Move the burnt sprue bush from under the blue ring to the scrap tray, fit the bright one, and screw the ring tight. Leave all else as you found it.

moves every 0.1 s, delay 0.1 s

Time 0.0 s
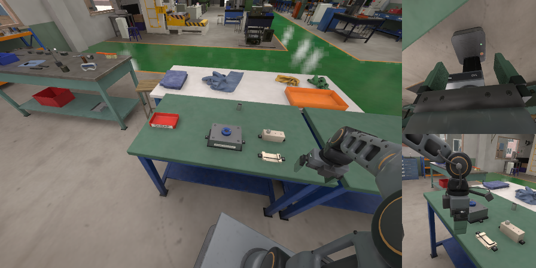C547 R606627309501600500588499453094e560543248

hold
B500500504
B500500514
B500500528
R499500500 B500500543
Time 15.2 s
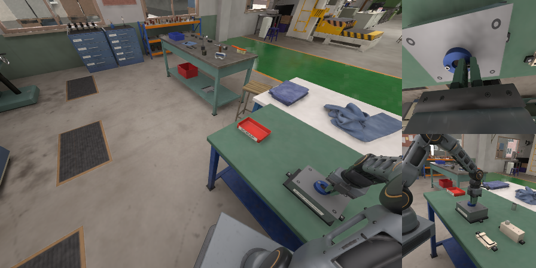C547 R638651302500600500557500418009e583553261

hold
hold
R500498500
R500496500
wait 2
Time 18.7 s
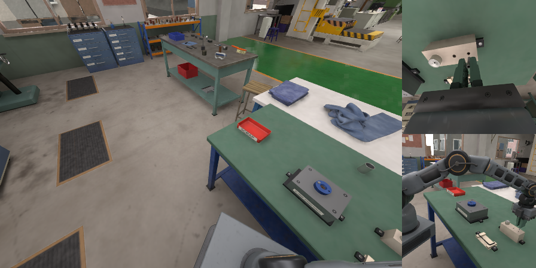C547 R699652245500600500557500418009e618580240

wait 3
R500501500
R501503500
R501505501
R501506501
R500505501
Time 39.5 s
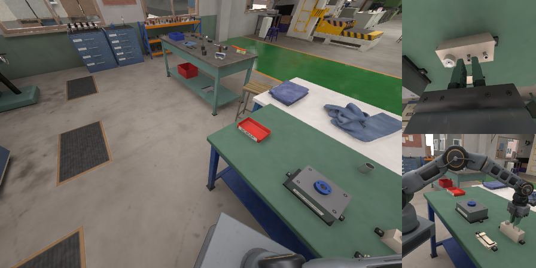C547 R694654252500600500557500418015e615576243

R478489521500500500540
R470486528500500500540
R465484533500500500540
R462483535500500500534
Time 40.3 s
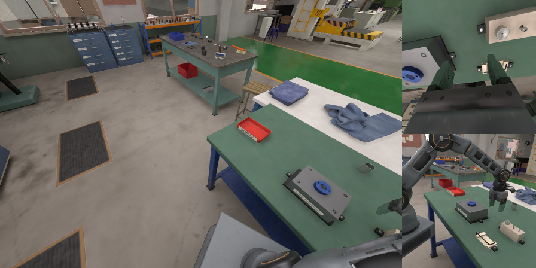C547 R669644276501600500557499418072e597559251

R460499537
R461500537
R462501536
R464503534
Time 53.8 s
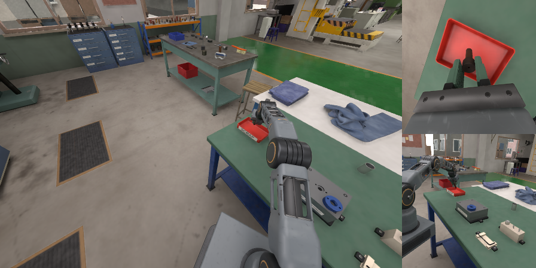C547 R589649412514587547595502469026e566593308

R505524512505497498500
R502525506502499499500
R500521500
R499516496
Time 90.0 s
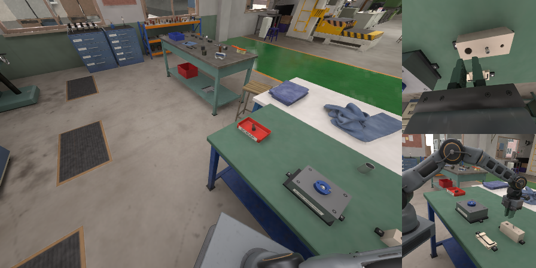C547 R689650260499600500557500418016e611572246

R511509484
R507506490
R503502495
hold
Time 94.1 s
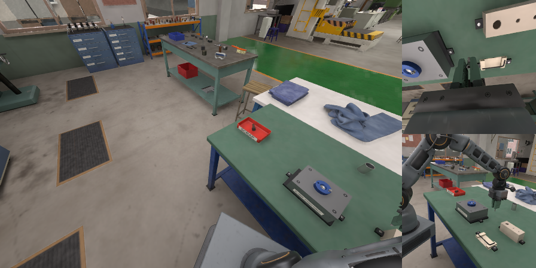C547 R667641272500600500557500418009e596558249

R459493533
R462495536
R464497539
R466499541
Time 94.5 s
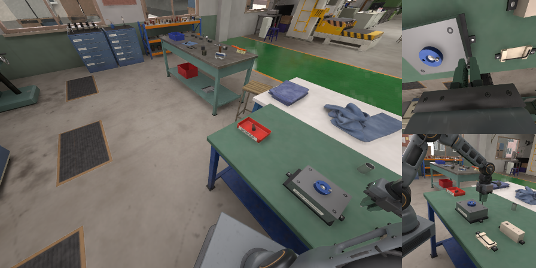C547 R650639287500600500557500418009e584551252

R469500543
R473503539
R477506534
R483508525
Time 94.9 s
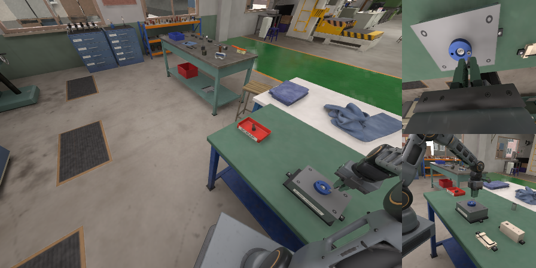C547 R637639304500600500557500418009e579550257

R488509518
R493508512
R496506507
R498503503
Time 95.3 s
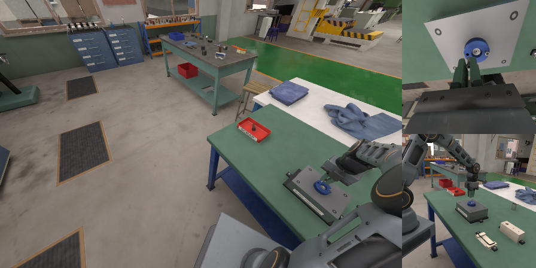C547 R632643311500600500557500418009e579552261

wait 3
R500500500
hold
hold
R500501500
R499503499
R499505499
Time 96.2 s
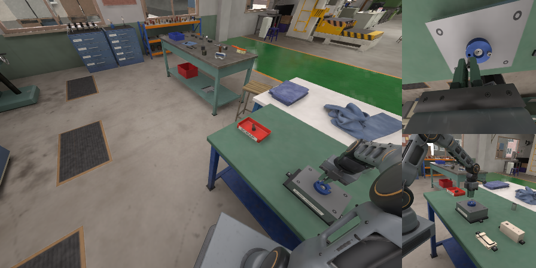C547 R632644312500600500557500418009e579552262

R499505499
R499505499
R500505499
R500506500
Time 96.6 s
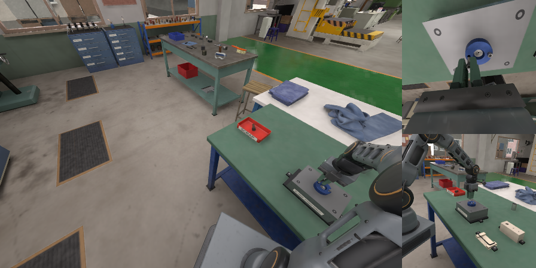C547 R632645311500600500557500418009e579552262

R500506500
R500506500
R500505500
R500505500
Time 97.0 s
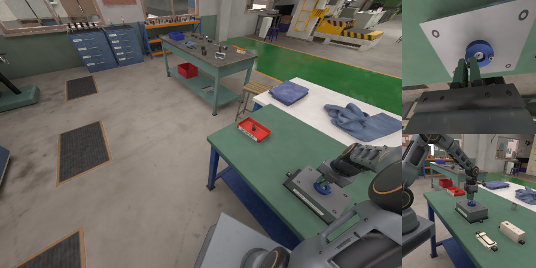C547 R632648311500600500557500418009e580553263

R500506500
R500506500
R500505500
R500504500
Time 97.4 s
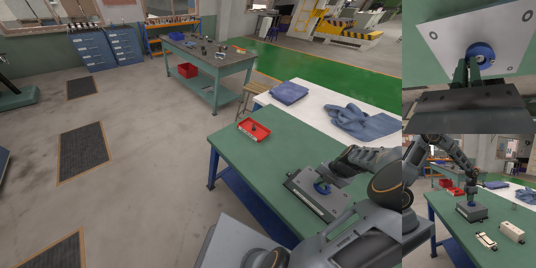C547 R632651311500600500557500418009e581554264

hold
hold
R500500500500500500500
hold
hold
hold
R500500500500500500510
R500500500500500500507
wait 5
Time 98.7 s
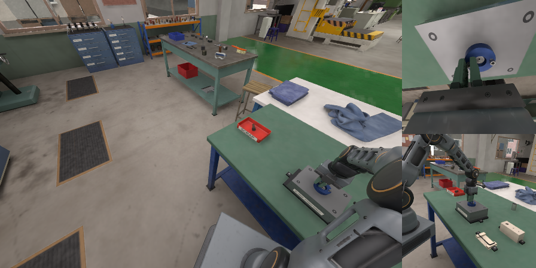C547 R632651311501600500557500418009e581554264

hold
hold
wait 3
R503501496
R506501494
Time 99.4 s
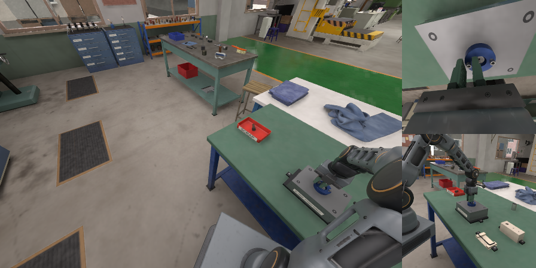C547 R632651311501600500557500418016e581554264

R510501499
R514501505499500500500
R509501511
R498501512
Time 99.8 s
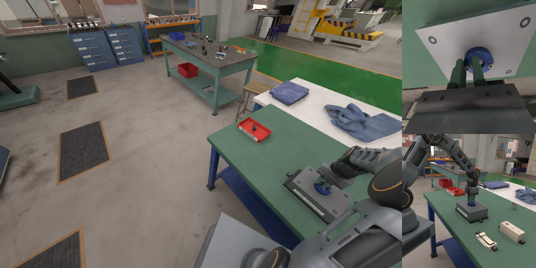C547 R635651311500600500557501418017e584555265

R488500505
R484500496
R480500492
R481499491
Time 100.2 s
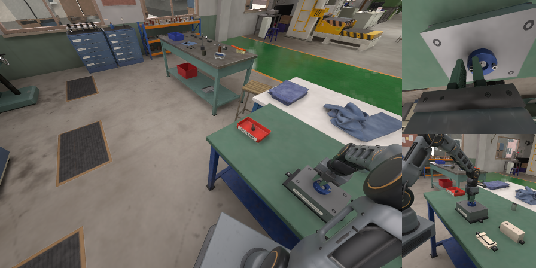C547 R632652313501600500558499418017e581555266

R491499489
R502499489
R511499495
R516500504
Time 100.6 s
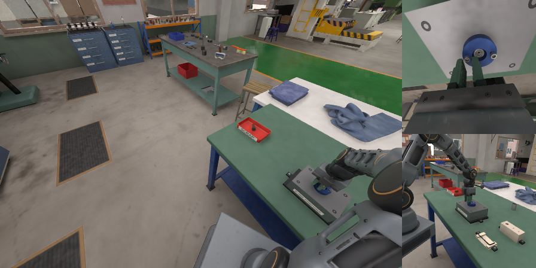C547 R629652308501600500557499418016e580552262

R520500509
R519500509
R509500511
R498499512
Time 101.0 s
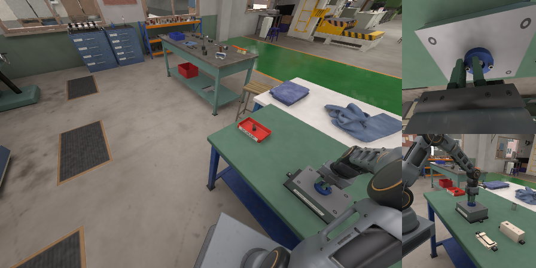C547 R635652311500600500557500418017e584555265

R488499505
R484500496
R480500492
R481500492
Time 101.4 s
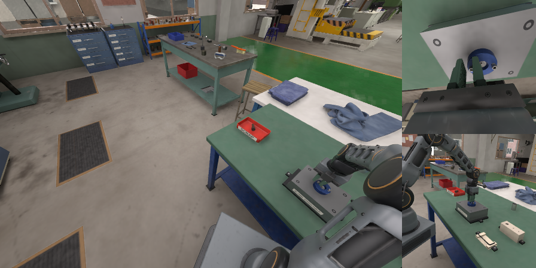C547 R632652313501600500558499418017e581555266

R490499489
R502499488
R512499495
R516500504
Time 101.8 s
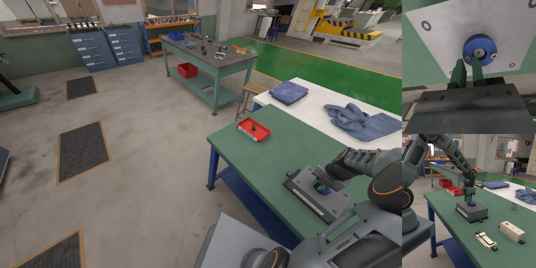C547 R629652308501600500557499418016e580552262

R520501508
R519500509
R510500512
R499500513500501499500
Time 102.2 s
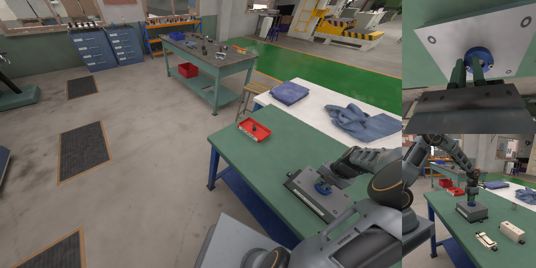C547 R634652311499600500558500418017e584555265

R488501505
R484500496
R479499492
R480499491500500501500
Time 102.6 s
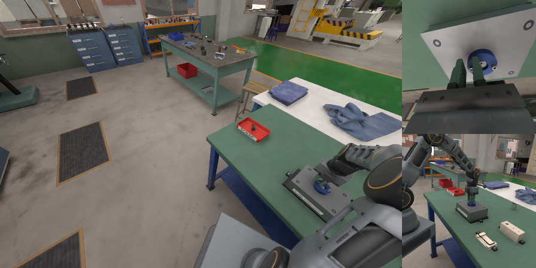C547 R632652313501600500557499418017e581555266

R488500488
R500500487
R510500494
R516500504
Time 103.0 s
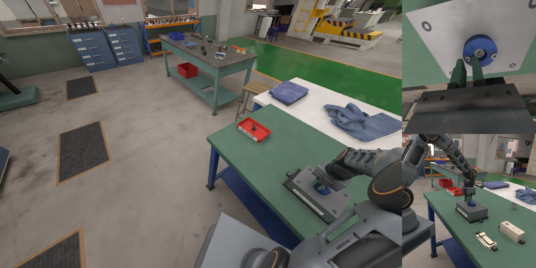C547 R629652308501600500557499418016e580552262

R522501510
R525501513
R511501512
R500501513
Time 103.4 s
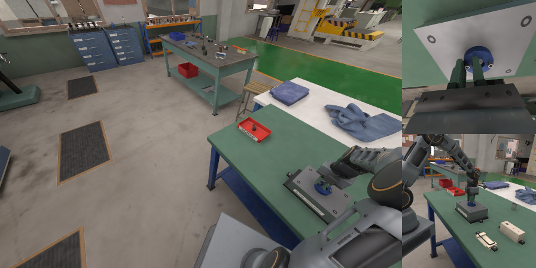C547 R634652311499600500557500418017e584555265

R489501506
R485499497
R488499493
R495500493
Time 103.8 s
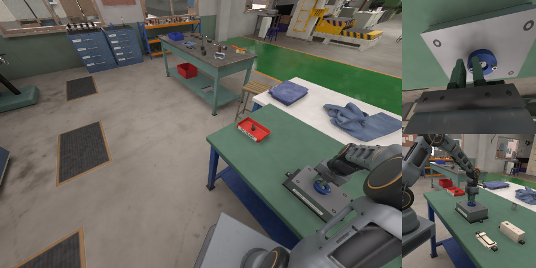C547 R632652313501600500557499418017e582555266

hold
hold
hold
R501500499500500500485
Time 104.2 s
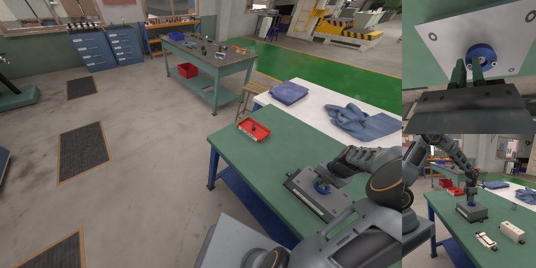C547 R631652311500600500557500418016e581554265

hold
hold
hold
hold
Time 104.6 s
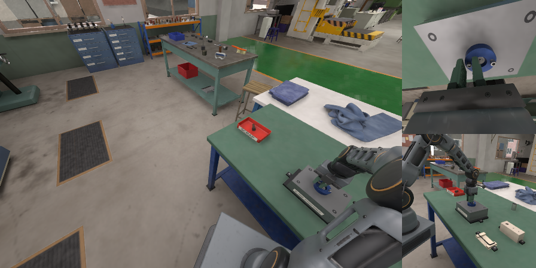C547 R632652311500600500557500418016e582554265

hold
hold
hold
R500500500500515500500
R500500500500531500500
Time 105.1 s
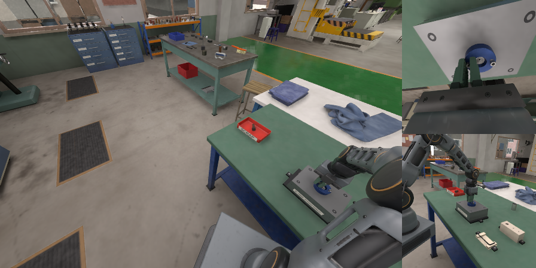C547 R632652311500600500557500418008e582554265

R500500500500537500500
R500500500500535500500
R500500500500523500500
hold
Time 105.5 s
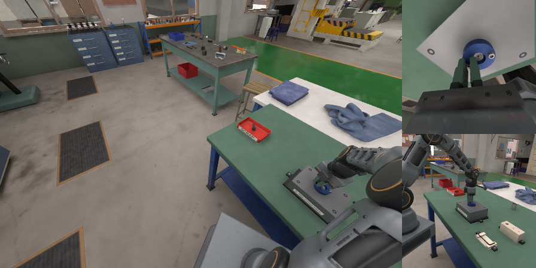C547 R632652311500600500514500401009e582554264

hold
R500500499500501500500
R500500499500501500510
R500500499500501500506
hold
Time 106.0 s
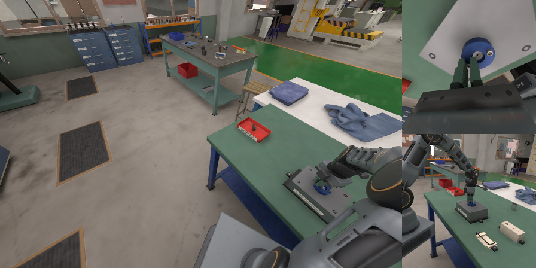C547 R631652311500600500506500400009e581554264

hold
hold
hold
hold
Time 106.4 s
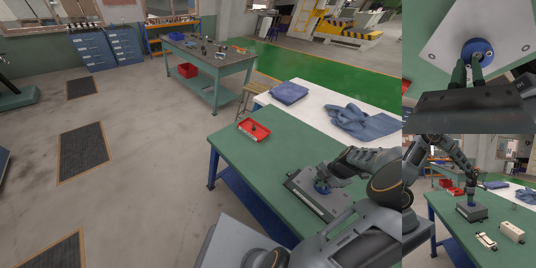C547 R631652311500600500506500400015e581554264

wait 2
R500497500500497500500
R501494500500495500500
R501491500500491500500
R503489497500487500500
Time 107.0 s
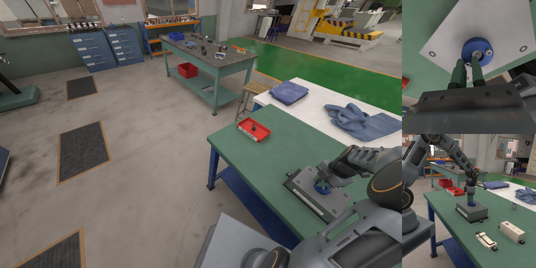C547 R632651311500600500509500400015e581554264

R507489490500484500500
R512492484500483500500
R514498482500482500500
R513504483500483500500
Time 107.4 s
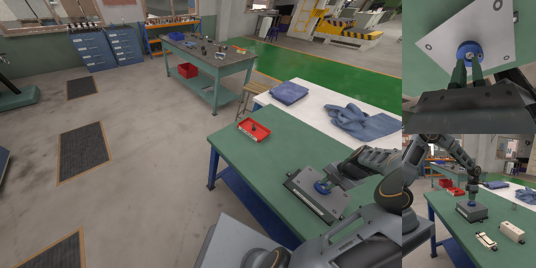C547 R635646306500600500534500406015e581552261

R508509489500484500500
R503510496500487500500
R501509499500490500500
R500507499500494500500
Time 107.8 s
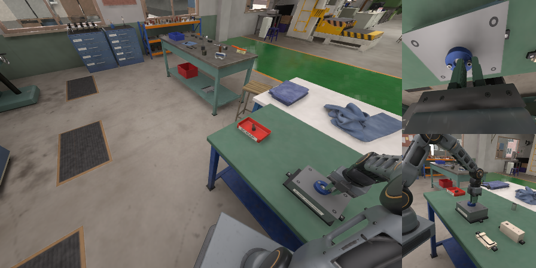C547 R638650303500600500554500416015e583553260

R500503500500497500500
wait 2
R500500500
R501500499
R503500496
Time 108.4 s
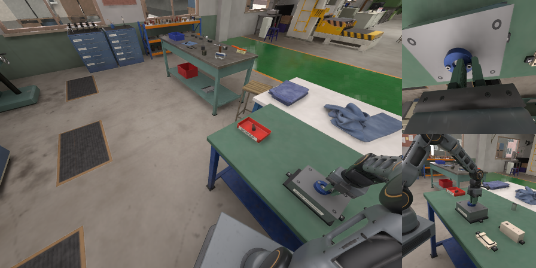C547 R638651302500600500557500418015e584554261

R505500494
R510500499
R514500505
R509500511
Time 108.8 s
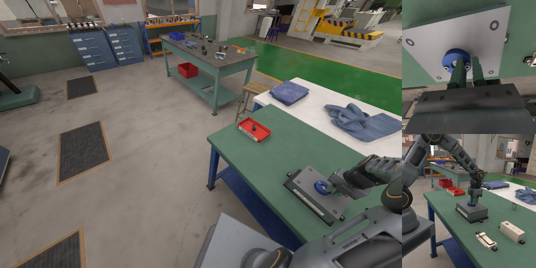C547 R640651302499600500557501418016e585554260

R499500511
R488500504
R484500496
R480500492
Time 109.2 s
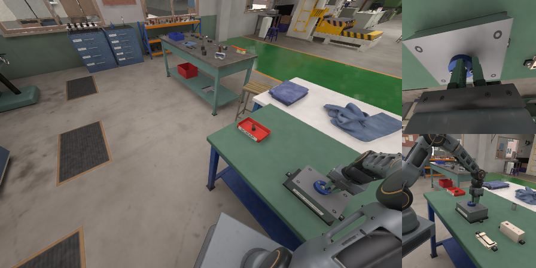C547 R640651305500600500557500418016e585555262

R481500491500500500500
R491499489
R501499488
R511500495
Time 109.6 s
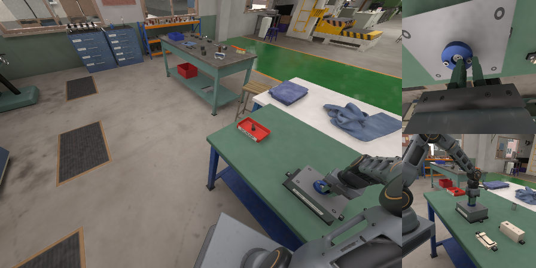C547 R635651301501600500558499418015e581552260

R516501504
R521501509
R520502509500501500500
R510501510
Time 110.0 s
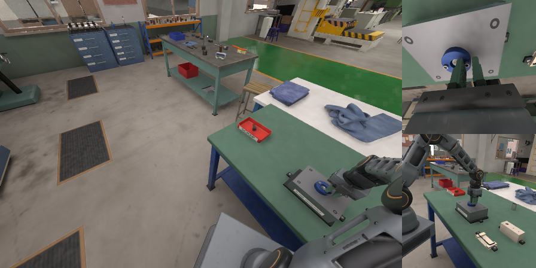C547 R640651302499600500558500418016e585554260

R498501511
R488501505
R484500496
R479500492
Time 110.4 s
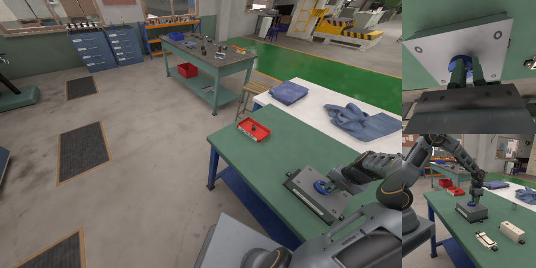C547 R640652305500600500557500418016e585555262

R481499491
R491499489500500501500
R502499489
R512500495
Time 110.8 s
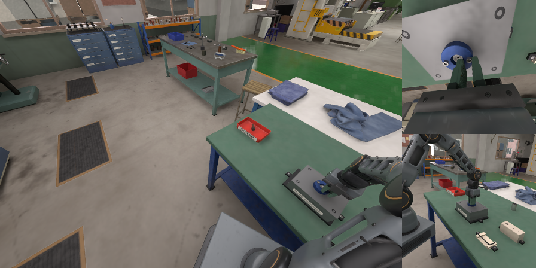C547 R635652301500600500557500418015e581552260

R516501504
R520501508
R519501509
R510500511
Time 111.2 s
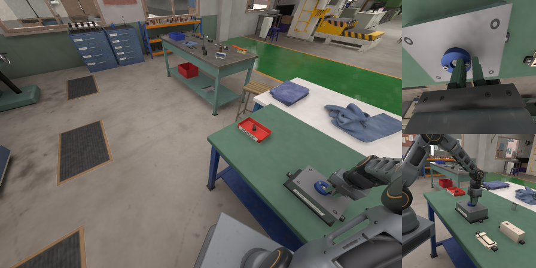C547 R640652302499600500558501418016e585554261

R499500512
R489501505
R484500496
R479500491
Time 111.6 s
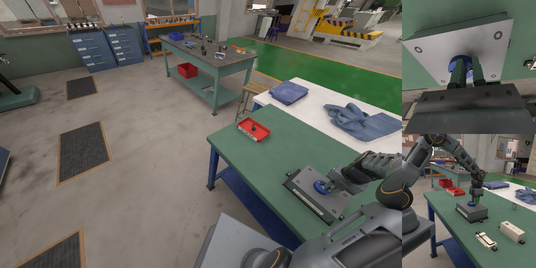C547 R640652305500600500558500418016e585555263

R480500491
R490500489
R500500487
R510500494
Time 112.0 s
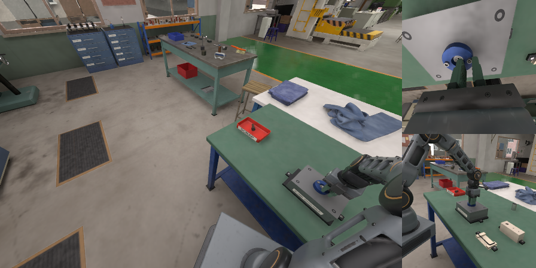C547 R635652302501600500558500418015e581552260

R516501504
R521501508
R520501509
R512501512
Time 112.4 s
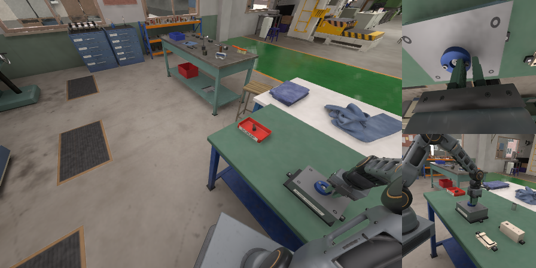C547 R639652301499600500558501418016e585554261

R501500513
R490501506
R485500496
R488500493
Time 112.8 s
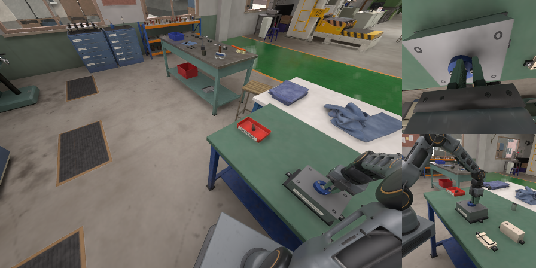C547 R640652305500600500558500418016e585555263

R495500493
hold
hold
hold
